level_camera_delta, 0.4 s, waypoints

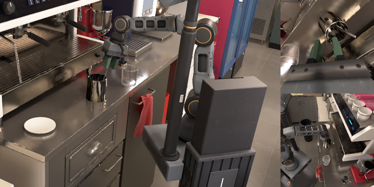R -68 657 1588, -24 96 -12, -79 -27 -54, 28. Camera 1823, 4 44 90, 99 -10 0

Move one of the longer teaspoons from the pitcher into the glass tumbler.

R491533499500500500497
